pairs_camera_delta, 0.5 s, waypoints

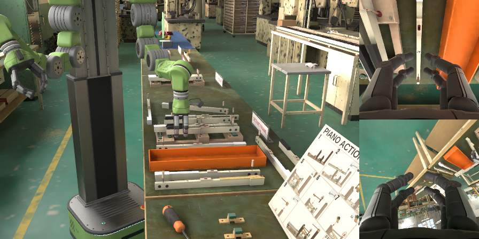R -481 -96 1223, 50 86 1, 73 -44 52, 22, tips 18 -19 146, 18 19 146, -18 19 146, -18 -19 146. L 4 54 1489, -1 94 34, 6 34 -94, 21, tips 18 18 146, 18 -19 146, -18 -18 146, -18 19 147. Base. Camera 634, 0 -94 -34

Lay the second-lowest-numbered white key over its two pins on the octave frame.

R: position x=+0 y=+0 z=+0 grip=-1 thumb thumb_x=+0 thumb_y=+0 thumb_z=+0 index index_x=+0 index_y=+0 index_z=+0 middle middle_x=+0 middle_y=+0 middle_z=+0 ring ring_x=+0 ring_y=+0 ring_z=+0 | L: position x=+0 y=+41 z=+17 rotation rx=+0.0 ry=-0.5 rz=-0.2 grip=+1 thumb thumb_x=+0 thumb_y=+0 thumb_z=+1 index index_x=+0 index_y=+0 index_z=+0 middle middle_x=+0 middle_y=+0 middle_z=+0 ring ring_x=+0 ring_y=+0 ring_z=+0 | base forward=+0 left=+0 turn_left=+0.0
